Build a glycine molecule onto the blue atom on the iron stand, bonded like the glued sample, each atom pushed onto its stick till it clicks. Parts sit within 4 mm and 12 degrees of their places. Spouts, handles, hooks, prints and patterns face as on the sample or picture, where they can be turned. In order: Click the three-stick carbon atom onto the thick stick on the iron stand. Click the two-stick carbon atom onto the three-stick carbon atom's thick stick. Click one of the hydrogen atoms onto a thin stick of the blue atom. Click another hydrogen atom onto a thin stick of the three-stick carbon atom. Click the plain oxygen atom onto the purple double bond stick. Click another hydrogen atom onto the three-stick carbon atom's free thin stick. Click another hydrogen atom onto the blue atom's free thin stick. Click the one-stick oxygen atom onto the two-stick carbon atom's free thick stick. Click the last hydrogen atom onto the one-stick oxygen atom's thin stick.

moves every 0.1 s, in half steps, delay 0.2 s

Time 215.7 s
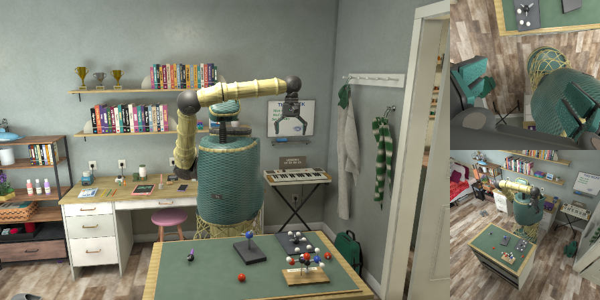C514 R577570615500600500403500525112e458532610

hold
R500498500
R500492500e500492500
R501484502e500482500
R501476502e500474500
R500470500e500470500
R500462500e500464500
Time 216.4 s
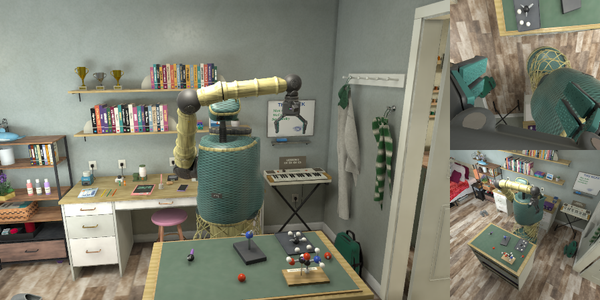C514 R577568615500600500403500525112e458529610

R500456500e500460500
R500450500e501456502
R500450500e501456502
R500456500e500458500
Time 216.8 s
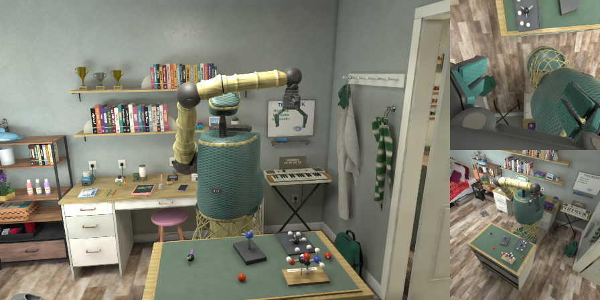C514 R577559615500600500403500525112e458520610

R500460500e500460500
R500460500e500460500
R500458500e500458500
R501458502e500458500
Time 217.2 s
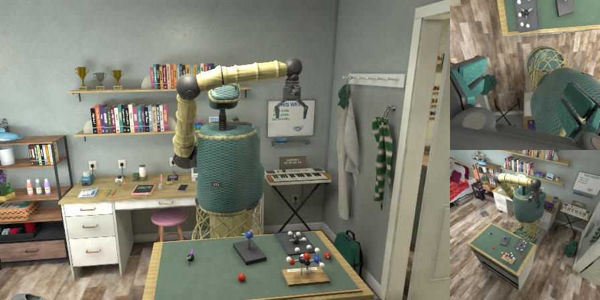C514 R577549615500600500403500525112e458511610

R500460500e500458500
R500460500e500460500
R500460500e500460500
R500460500e500460500
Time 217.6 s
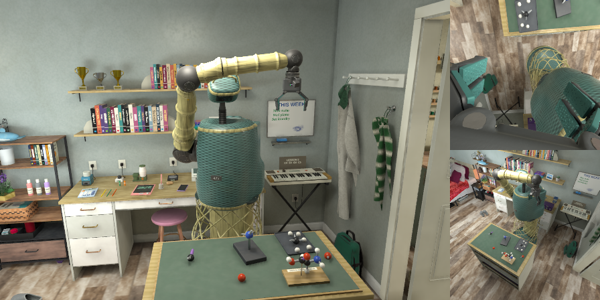C514 R577540615500600500403500525112e458502610

R500462500e500460500
R500462500e500460500
R500458500e500460500
R501458502e500460500
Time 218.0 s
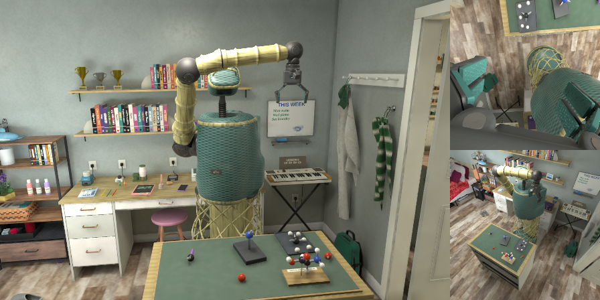C514 R577531615500600500403500525112e458493610

R501460502e500460500
R500464500e500460500
R500460500e500460500
R500460500e500460500
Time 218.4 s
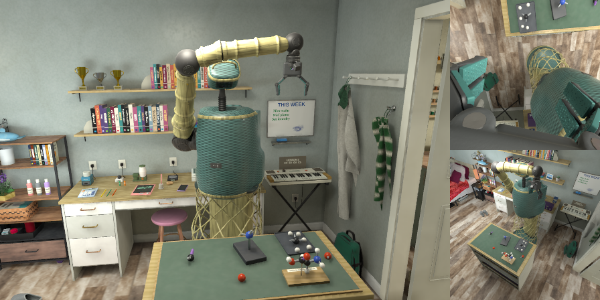C514 R577522615500600500403500525112e458484610

R500460500e500460500
R500458500e500460500
R500458500e500460500
R500460500e500460500
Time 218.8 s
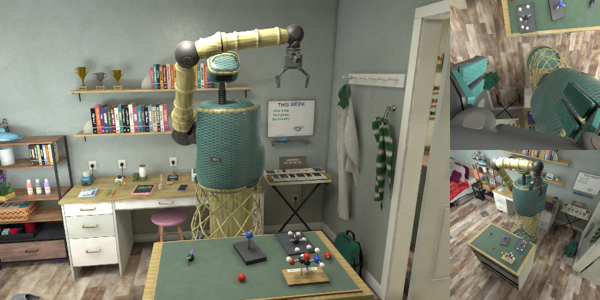C514 R577514615500600500403500525112e458475610

R500462500e499460498
R500460500e500460500
R500460500e500460500
R501460502e500460500
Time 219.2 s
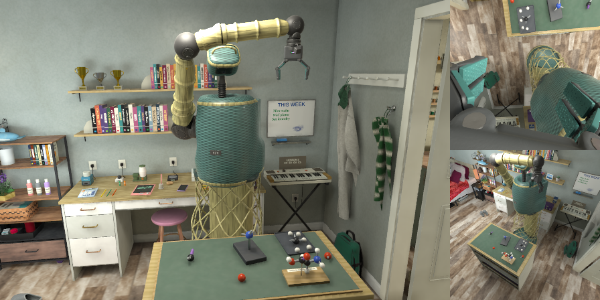C514 R577505615500600500403500525112e458467610

R501460502e500460500
R500460500e500460500
R500464500e499460498
R500472500e499462496
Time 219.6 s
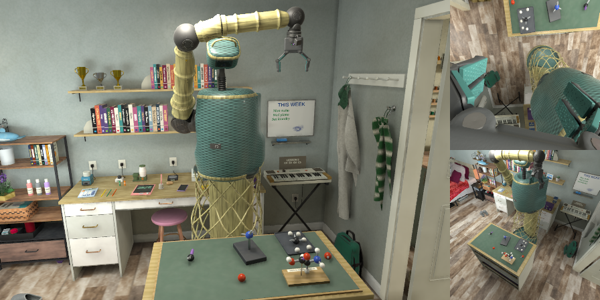C514 R577496615500600500403500525112e458458610

R500480500e499472498
R500490500e500486500
hold
hold
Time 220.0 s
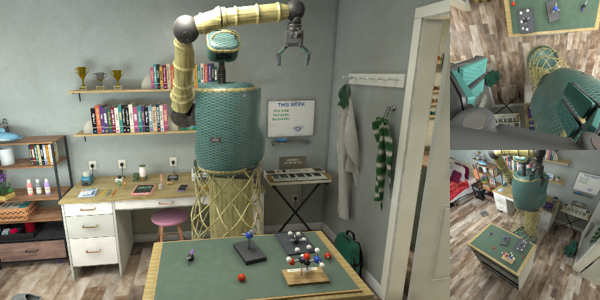C514 R577491615500600500403500525112e458452609

hold
B500500504
B500500513
B500500525
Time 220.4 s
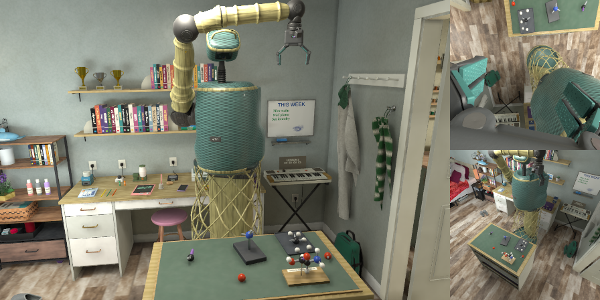C514 R577491615500600500403500524112e458452609

B500500537
R503500501 B500500548
B500500556
R503498501 B500500564
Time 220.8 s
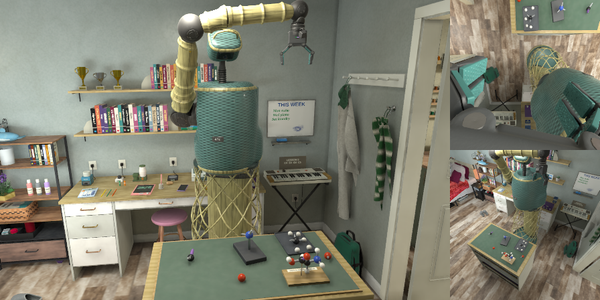C514 R584491624500600500401500514112e467452606

R501498502 B500500570
B500500575
B500500577
R501500502 B500500578
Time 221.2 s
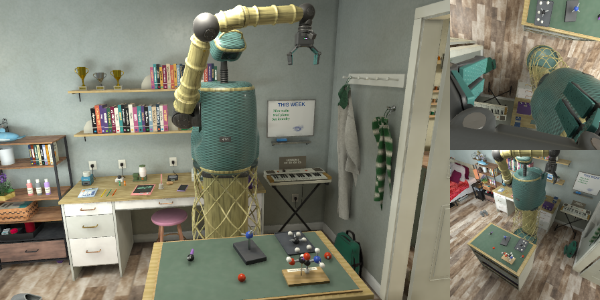C514 R597490643500600500400500493112e486452601

B500500576
B500500572
B500500565
B500500559
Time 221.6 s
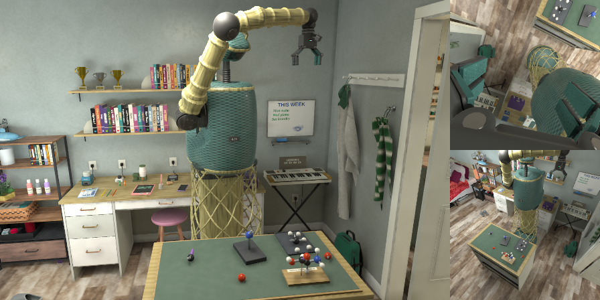C514 R605491667500600500404500471112e507452601

B500500550
B500500540
R499498498 B500500529
B500500517
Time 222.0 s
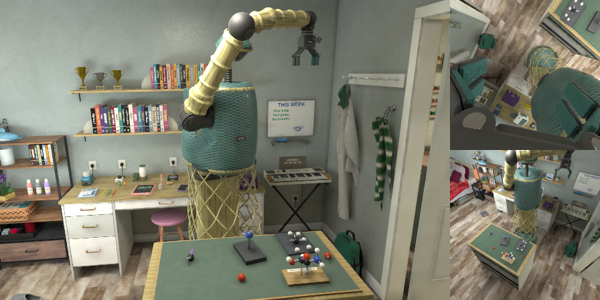C514 R608491684500600500410500456112e521452603

R499500496
hold
hold
hold
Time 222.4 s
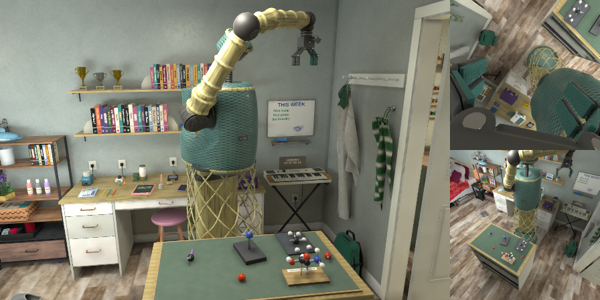C514 R608491687500600500411500453112e523452604

hold
R498508494500504500460
R494518487500508500460
R487532475500512500460
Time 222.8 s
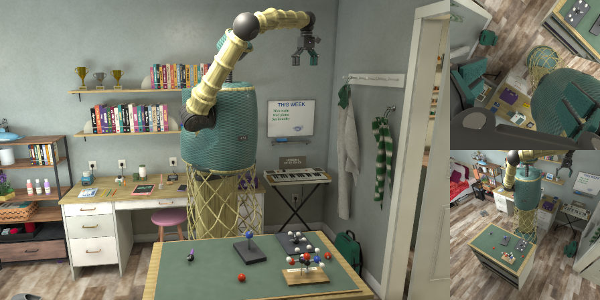C514 R608491686500600500411500455112e523452603

R483548461500518500460
R478566448500522500466
R474578441500524500500
R473582439500524500500e462508449
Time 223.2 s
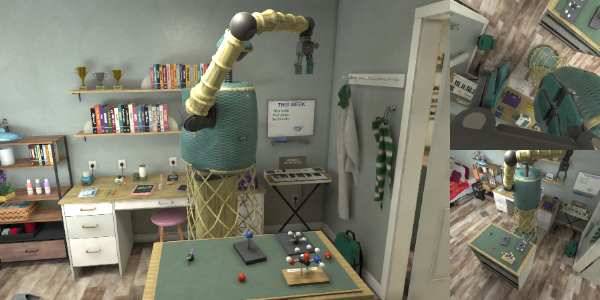C514 R604502678500600499406500466047e518453595

R475582439500524500500e463508453
R476584441500522500500e465510453
R476584441500520500500e468512456
R473584439501520502500e469514458
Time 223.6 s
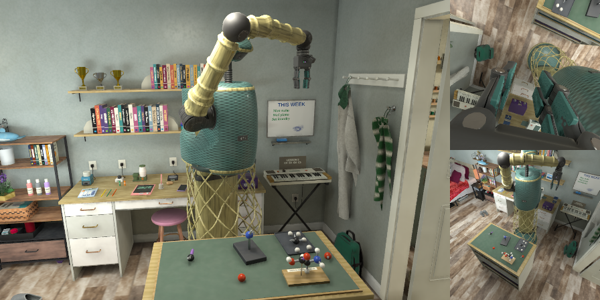C514 R599520665501600500401501483039e511455584

R473582439500520500500
R475582439500520500500
R474582441500520500500
R476582441500520500500
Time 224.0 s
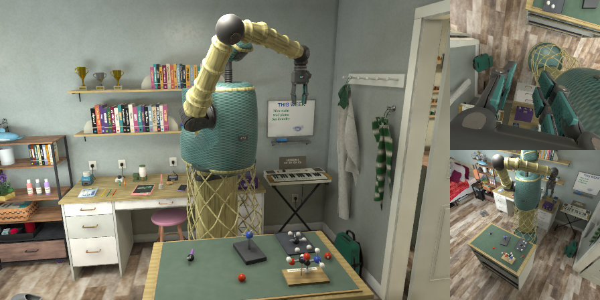C514 R594539652500600500400500499039e504459575

R476586441498518501500
R476584441498518501500e478514473
R475584443500518500500e479514475
R474584441500520500500
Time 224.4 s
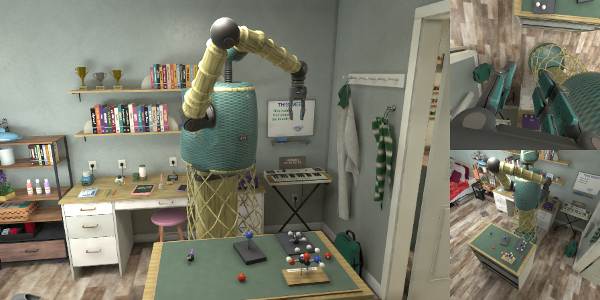C514 R588558638500600500401500513039e499463567

R476582441500520500500
R476584441500518500500
R476586441498518501500
R476586441498518501500
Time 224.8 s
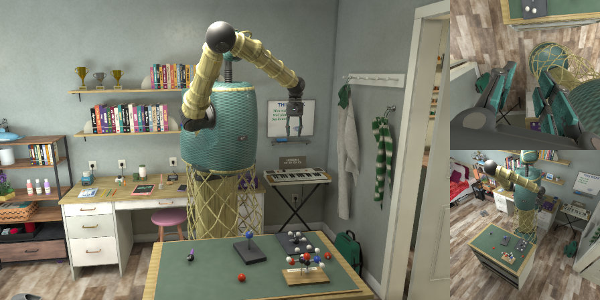C514 R583576625500600500404500528039e496468560

R477584442500520500500e493520479
R475584443500520500500
R475584443497518499500
R477586442497518499500
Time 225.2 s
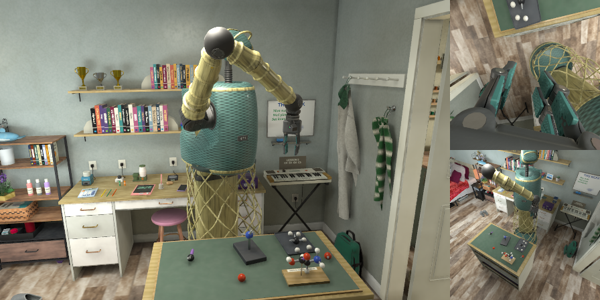C514 R578596612500600501409500541039e494473555

R477586442500520500500
R474586441500520500500
R475584443498520501500
R475584445498520501500
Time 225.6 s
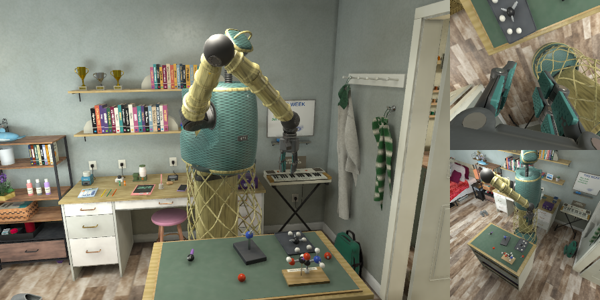C514 R573615599500600501416500554039e494481549

R477588444498522501500e512536479
R477586444498522501500e512538479
R478586446499522498500e509542478
R476588447499524498500e509548476
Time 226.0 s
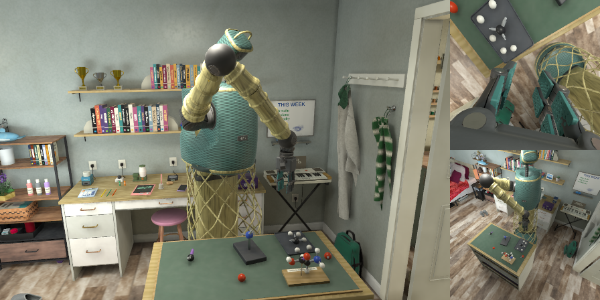C514 R568634587500600500426500567039e497490544

R477582451498524501500
R482572458498524501500
R485558469500522500500
R491538480500516500500
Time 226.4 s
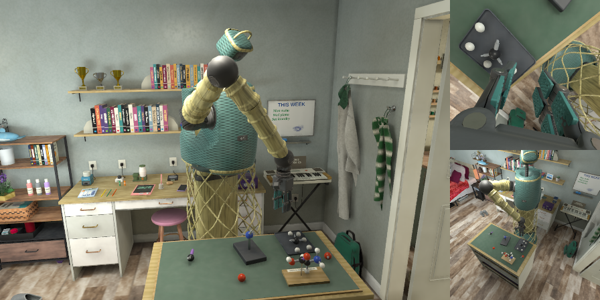C514 R563652576500600500439500579039e498501539

R495522491498508501500
R499508496498504501500
R500502500
hold
